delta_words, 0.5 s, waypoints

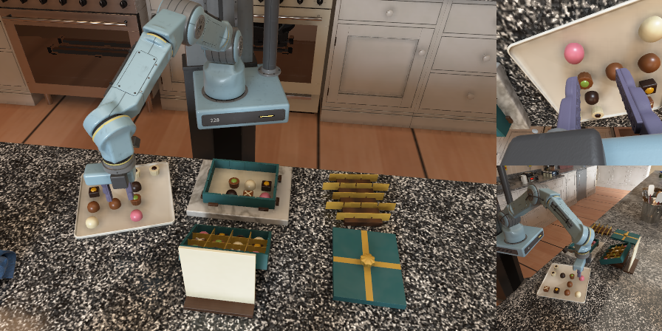R -278 677 688, 0 100 1, -99 0 -12, 36. Base. Camera 761, 0 65 76, 100 0 0

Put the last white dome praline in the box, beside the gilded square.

R left 78 down 35 near 16 ccw 5 B500500500
